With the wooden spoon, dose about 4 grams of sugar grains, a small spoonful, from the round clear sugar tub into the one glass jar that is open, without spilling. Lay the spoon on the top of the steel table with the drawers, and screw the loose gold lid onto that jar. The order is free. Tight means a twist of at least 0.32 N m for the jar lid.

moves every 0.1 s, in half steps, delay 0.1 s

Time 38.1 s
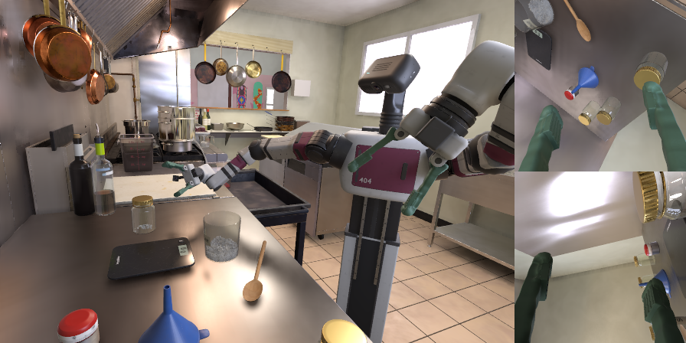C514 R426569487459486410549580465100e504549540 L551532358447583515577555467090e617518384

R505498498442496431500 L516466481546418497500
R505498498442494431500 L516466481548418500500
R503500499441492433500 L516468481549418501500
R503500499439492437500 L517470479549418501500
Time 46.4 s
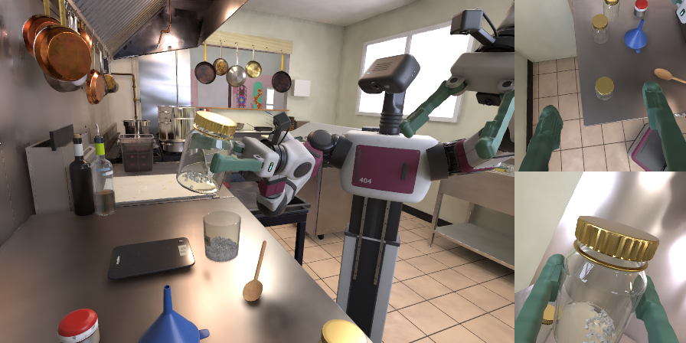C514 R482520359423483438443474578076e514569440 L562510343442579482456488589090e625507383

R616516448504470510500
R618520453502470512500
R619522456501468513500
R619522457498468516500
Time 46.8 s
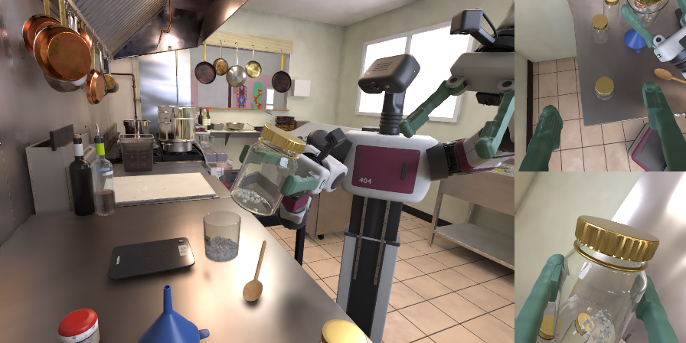C514 R507524348440480423430466563076e529576435 L562510343442579482456488589090e625507383

R622520461496468520500
R619518466494468521500
R616516469490470520500
R598512477489476517500
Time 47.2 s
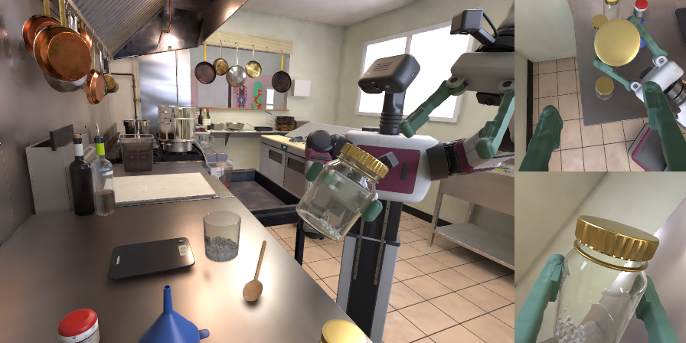C514 R533528339463470412423457547076e545583435 L562510343442579482456488589090e625507383

R568506487492484514500
R537504493494490509500
R512502498
hold
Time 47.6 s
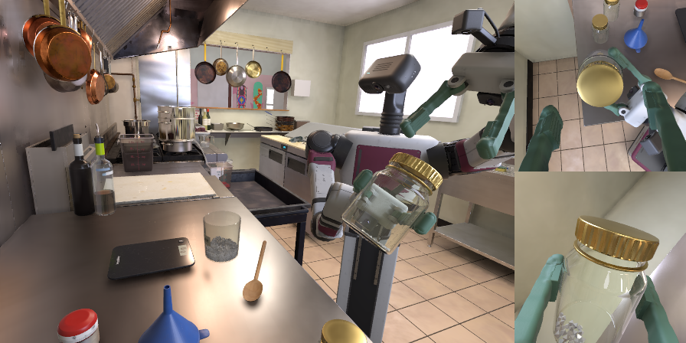C514 R547529336475462411423453542076e553585436 L562510343442579482456488589090e625507383

hold
hold
hold
L497504501500500500495
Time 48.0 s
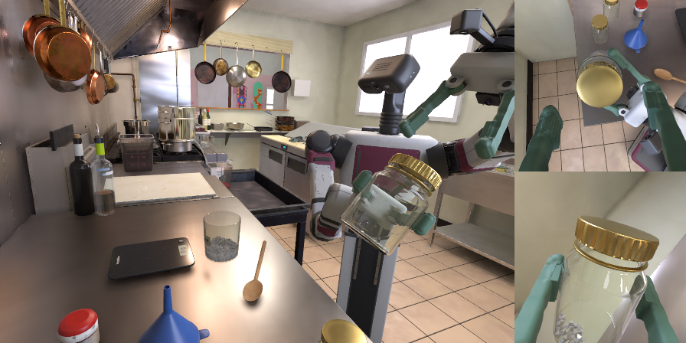C514 R546529336475462411423453542076e553585436 L562510343442579482457488589090e625507383

L490512498
L482522497
L476528495
L474530494
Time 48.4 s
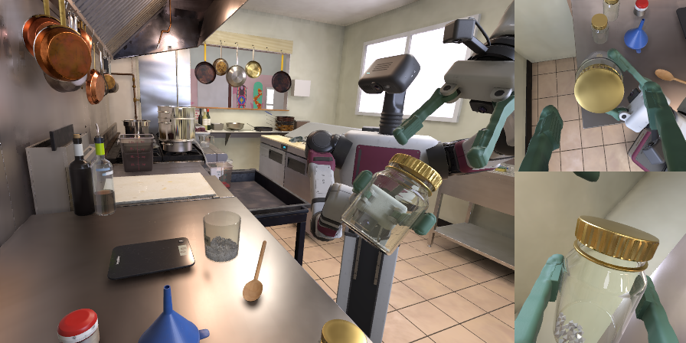C514 R546529336475462411423453542076e553585436 L559514343442579483457488589088e624509383

L478528495500500500497
L483524495
L486518497
L490512498
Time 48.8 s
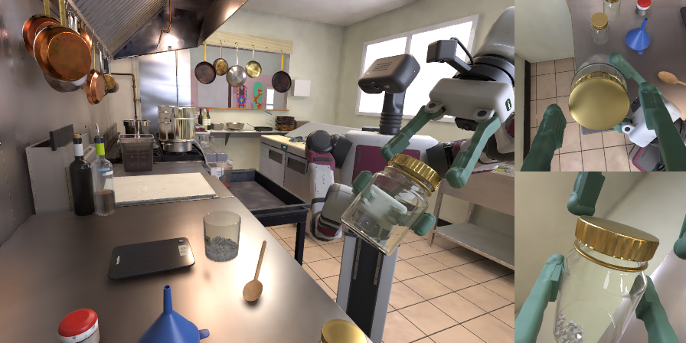C514 R546529336475462411423453542076e553585436 L554520341442580483457488589083e621512383

L494508500
hold
hold
L502498501500500500468
hold
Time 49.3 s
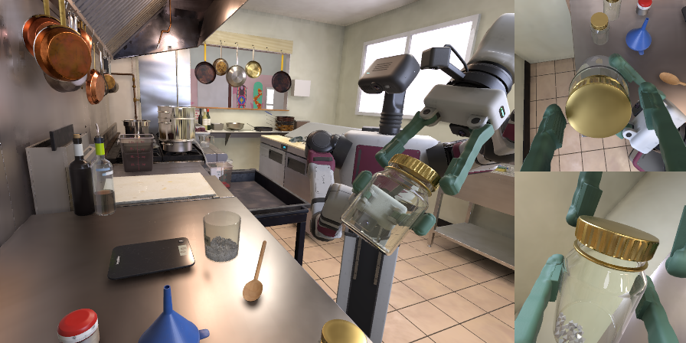C514 R546529336475462411422453542076e553585436 L553521341442580483457488589083e621513383

hold
hold
hold
hold
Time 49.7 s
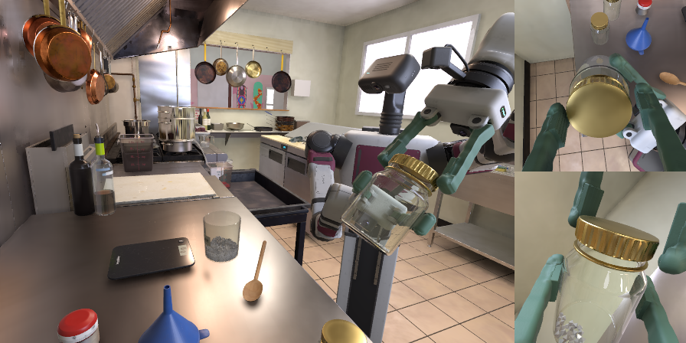C514 R546529336475462411423453542076e553585436 L553521341442580483457488589071e621512383

hold
R502498501
hold
hold
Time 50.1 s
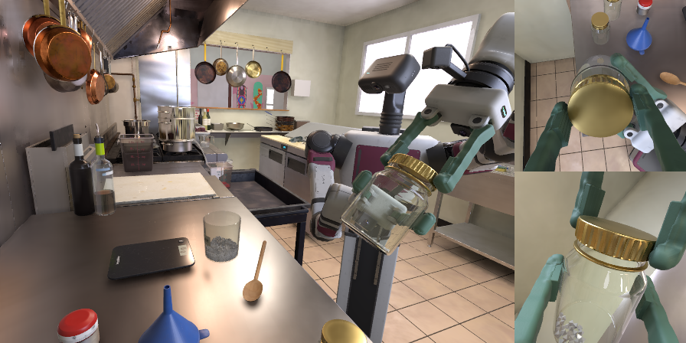C514 R546529336475462411422453542076e553585436 L553521340442580482456488589065e621512383

L498500504484520496500
L498500504469544492500
L499500502456562486500
L499500502445574482500
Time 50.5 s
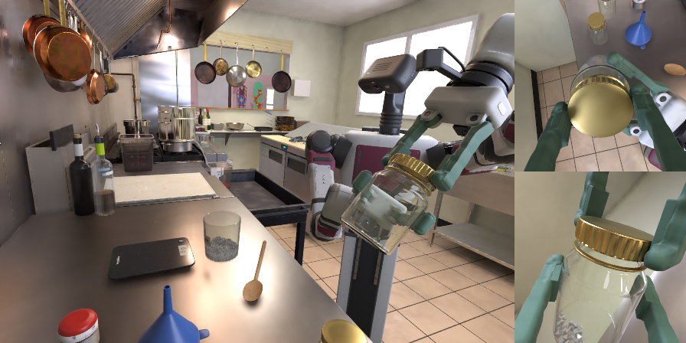C514 R546529336475462411422453542076e553585436 L553521341442579482466496594065e621513383

L499498502440582482500
L499500502440582482500
L499500502440580482500
L499500502441580480500
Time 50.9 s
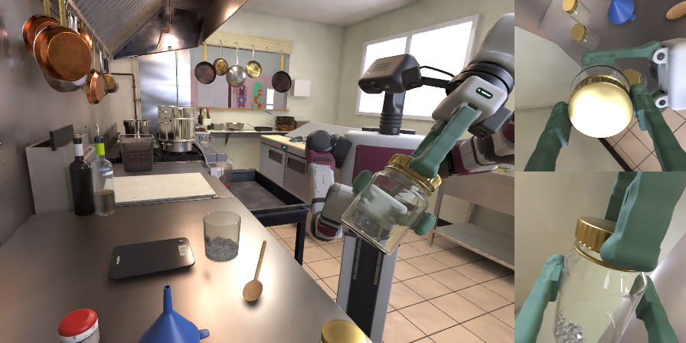C514 R546529336475462411422453542076e553585436 L553521341442579483529541587065e621513383

L499500502441580480500
L499498502440580482500
L499498502440582482500
L498498499440582482500
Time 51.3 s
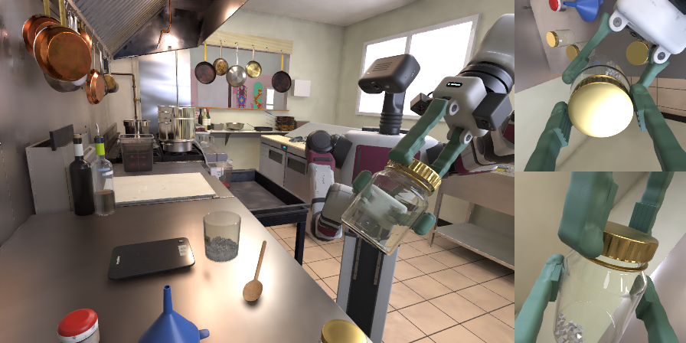C514 R546529336475462411422453542076e553585436 L553522341442580483574560530065e621513383

L497498501440580482500
L497498501440580482500
L497498501440582482500
L497498501440582482500
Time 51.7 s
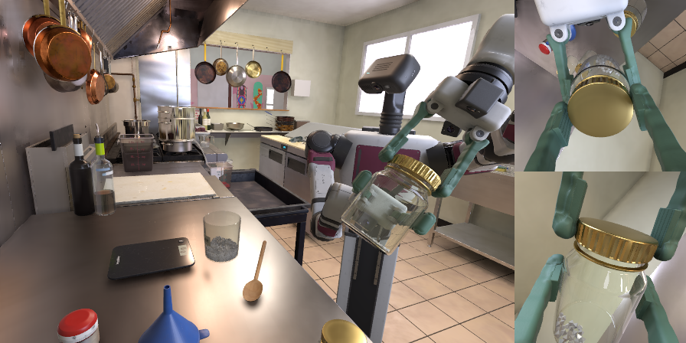C514 R546529336474462411422453542076e553585436 L553522341442580483577546456065e621513383

L499498502440580482500
L499498502440582482500
L497498501440582482500
L497498501440580482500
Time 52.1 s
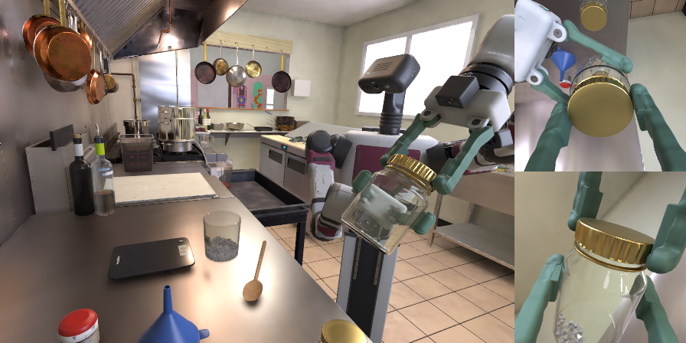C514 R546529336475462411422453542076e553585436 L553522341442580483536506407065e621513383

L497498503440580482500
R502500501501500503500 L497498503440580482500
L497498503440582482500
L497498503440582482500
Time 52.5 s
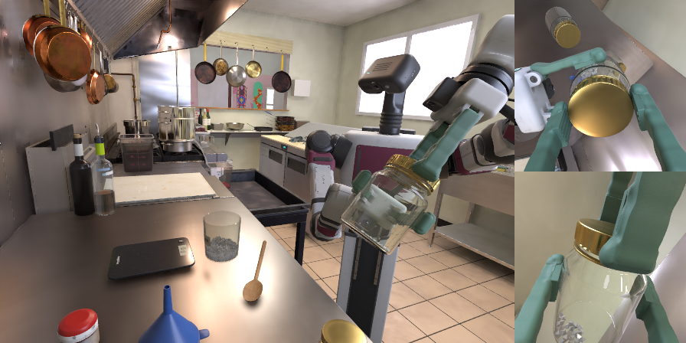C514 R546529336475462411422453542076e553585436 L553522340442580483475462411065e621513383

L497498503440580482500
L497498503440580482500
L499498502448570483500
L500498500460554488500
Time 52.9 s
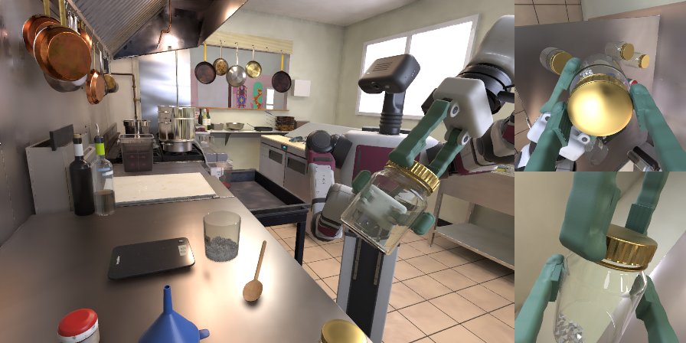C514 R546529336474461412423453543076e553585436 L552522341442579483429440464065e620513383

L499498502477532493500
hold
L499498502494506498500
hold
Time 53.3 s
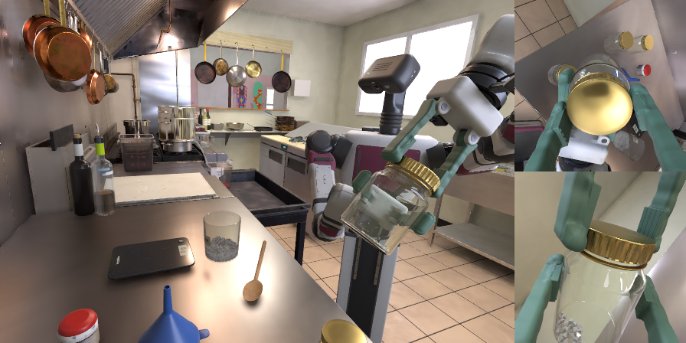C514 R546529336473461412423454544076e554585436 L552522341442580483420440492065e620512383

hold
L499498502496504500520
hold
hold
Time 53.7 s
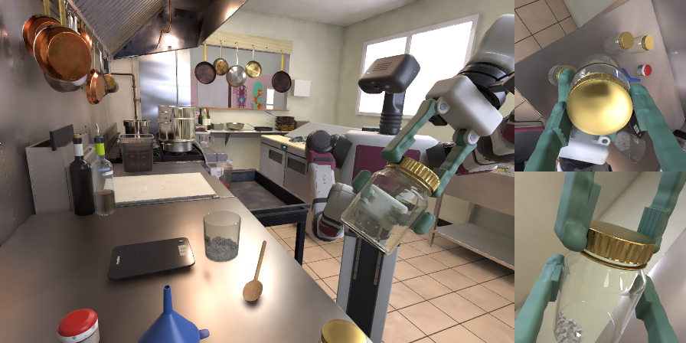C514 R546529336473461412423454544076e554585436 L552522341442580483420440492065e620513383

hold
L502500501
L502500501
L504498502500500500506
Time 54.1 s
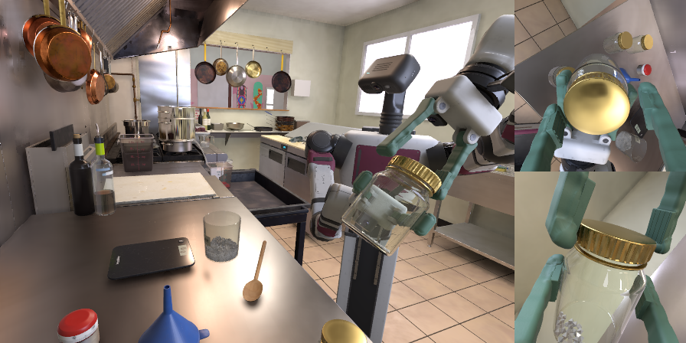C514 R546529336475462411423452542076e553585436 L552522341442579482420440494082e620513383

L509490504
L515480506
L526464511
R498498504 L535452514
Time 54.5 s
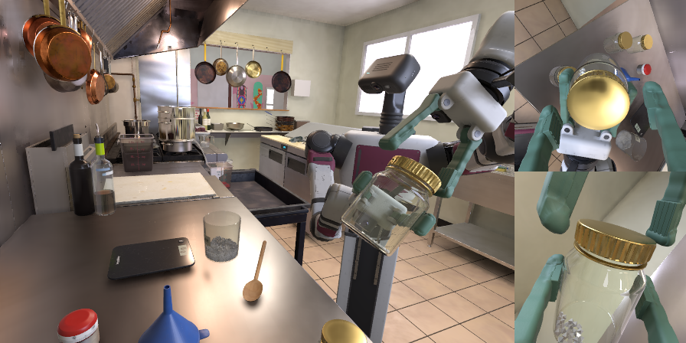C514 R546529336475462411423452542076e553585436 L553520341442579482420440495091e621512383

R485502509500502494500 L532456513
R465506516503506486500 L520472508
R432510530503514476500 L509488504
R401510546500520468500 L501496503
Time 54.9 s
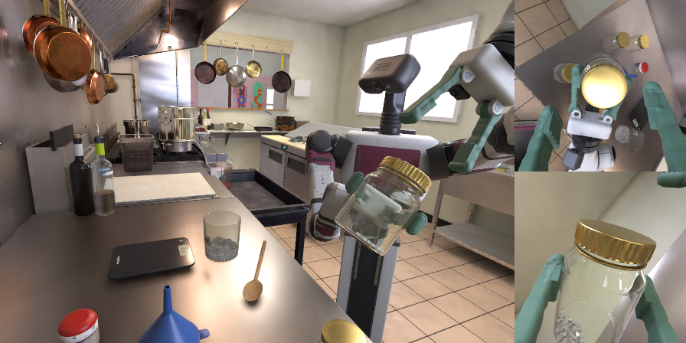C514 R544530337473464411421455542076e551585437 L560512343442579482420440495091e624508383

R389502561496524468500
R390494570492526471500
R394486576489526478500
R397482579487526484500
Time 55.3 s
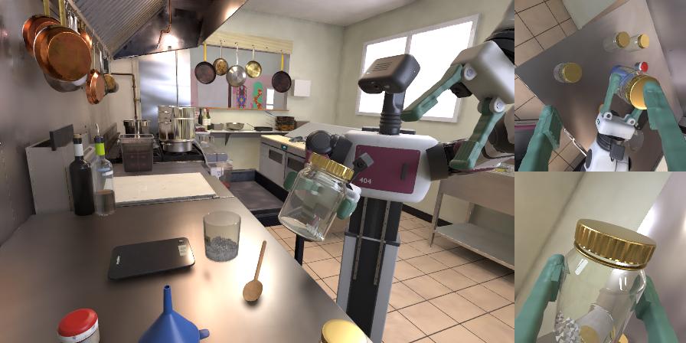C514 R520531350451472417421475556076e542588441 L560511343442579482420440495091e625508383

R398482582487526490500
R396484581490526494500
R394488580492526499500
R393492577495526502500
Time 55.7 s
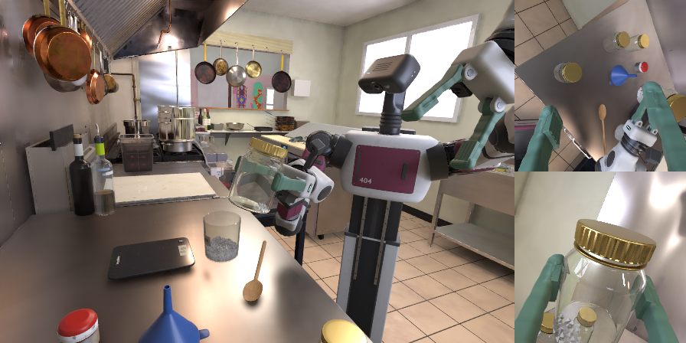C514 R498528367435470430430487571076e525588449 L561511343442579482420440495091e625508383

R391500572500526504500
R390506568505528504500
R389514565509528504500
R390520563511526505500
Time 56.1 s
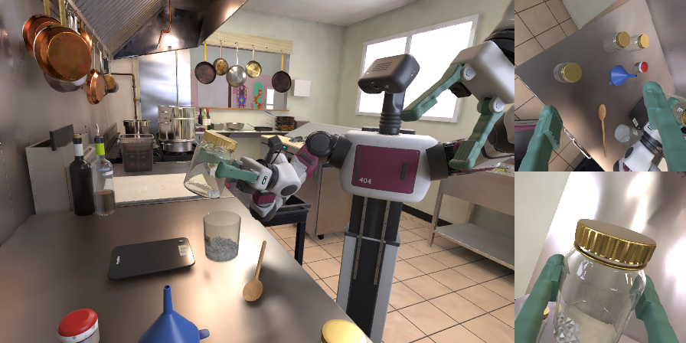C514 R475529383424469444445486582076e506582464 L560511343442579482420440495091e625508383

R389522565512526503500
R390524568511526500500
R393526571512526498500
R396526575510526497500
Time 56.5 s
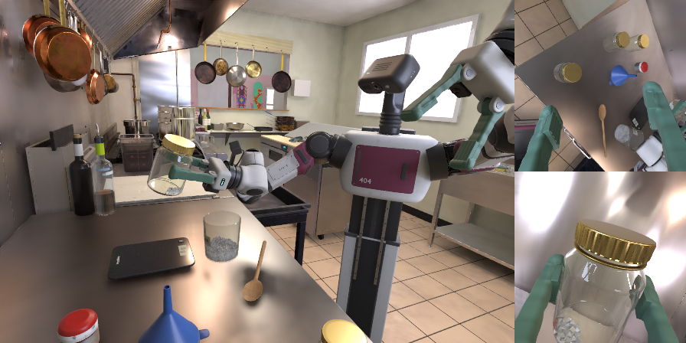C514 R451534398415472456462478590076e495573479 L560511343442579482420440495091e625508383

R400526580508526497500
R403526584508526497500
R408528588505524498500
R413530592503522497500
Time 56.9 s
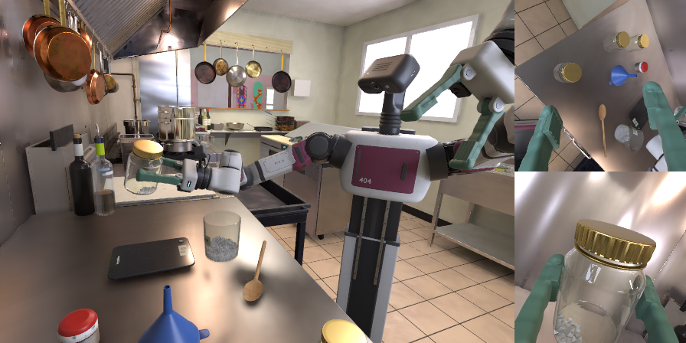C514 R429540415407476471478472594076e490565491 L560511343442579482420440495091e625508383

R420532597502522496500
R425534599498520495500
R432540600495518496500
R439548603495516496500
